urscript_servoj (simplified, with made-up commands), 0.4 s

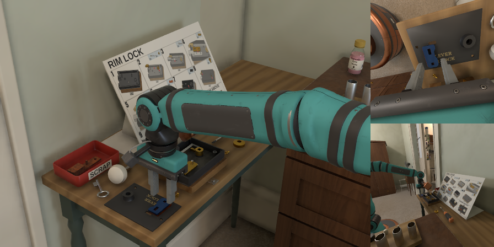R joints -20 0 108 0 72 80, 612 198 39, 0 0 -100, 87 49 0, 38. Base. Camera -200 497 725, 79 -35 -50, -40 -92 1
servoj([-0.3437, 0.0061, 1.8843, 0.0019, 1.2498, 1.3964])
rq_move(167)
set_base([0.000, 0.000, 0.0000])

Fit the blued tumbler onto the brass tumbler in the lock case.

servoj([-0.3419, 0.0137, 1.9113, 0.0022, 1.2157, 1.3943])
set_base([0.000, 0.000, -0.0001])
